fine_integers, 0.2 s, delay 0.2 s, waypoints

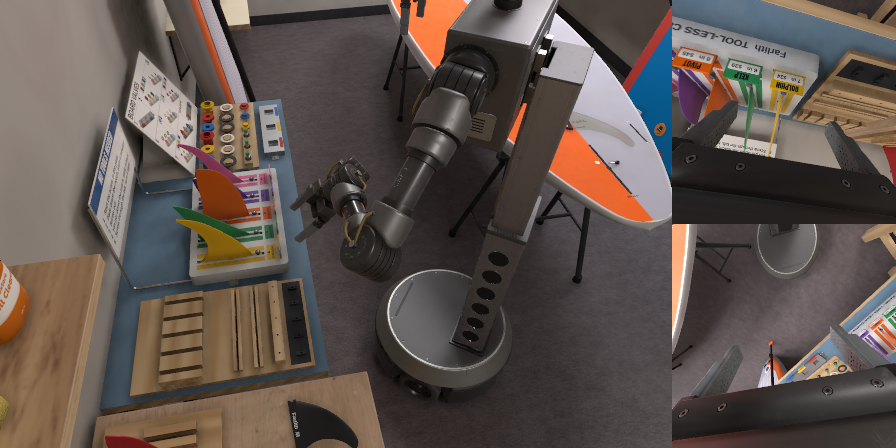R 302 -97 507, 0 0 -100, 0 100 0, 110. L 401 403 137, 57 43 -70, -61 80 0, 110. Base. Camera -126 1166 1105, 32 -60 -73, -89 -46 -1
30183,-9727,50732,-18,-31410,-26,11000,40128,40332,13655,-7570,22408,3146,10976,0,0,0

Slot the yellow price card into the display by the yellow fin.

30213,-9654,50744,-16,-31411,-17,11000,40119,40386,13426,-7562,22513,3135,10976,-9,1,2
